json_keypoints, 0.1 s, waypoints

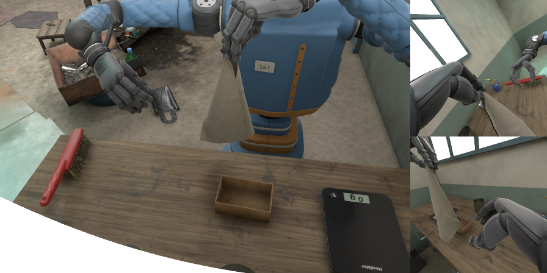R 495 -343 1037, -7 71 -70, 95 26 17, 42, tips 17 18 123, 26 76 124, 6 76 125, -15 76 121. L 532 -133 1193, 22 -46 -86, -53 68 -50, 0, tips 17 -39 124, 24 -52 125, 6 -47 125, -13 -48 121. Camera 1049 -83 1478, -69 -14 -71, -17 99 -4
{"right": {"points": [502.9, -427.9, 1121.6, 465.5, -350.8, 1032.1, 524.1, -334.8, 1042.6], "thumb": [17.1, 17.8, 123.5], "index": [26.2, 76.0, 124.4], "middle": [5.6, 76.0, 124.5], "ring": [-15.2, 76.0, 120.9]}, "left": {"points": [504.7, -78.1, 1295.8, 526.4, -126.3, 1187.6, 537.0, -139.9, 1197.7], "thumb": [16.5, -39.1, 123.9], "index": [23.9, -51.5, 125.3], "middle": [5.6, -47.1, 124.7], "ring": [-12.6, -47.6, 121.3]}}

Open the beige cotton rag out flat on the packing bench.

{"right": {"points": [501.1, -428.9, 1121.0, 464.5, -351.3, 1031.3, 524.4, -335.6, 1042.5], "thumb": [17.0, 18.0, 123.5], "index": [25.9, 76.2, 124.4], "ring": [-15.3, 76.4, 120.8]}, "left": {"points": [514.1, -64.4, 1289.5, 522.6, -126.7, 1186.8, 528.8, -141.8, 1198.5], "thumb": [19.0, -60.9, 114.6], "index": [22.9, -37.2, 119.4], "middle": [5.6, -41.7, 120.7], "ring": [-12.1, -47.6, 121.3]}}
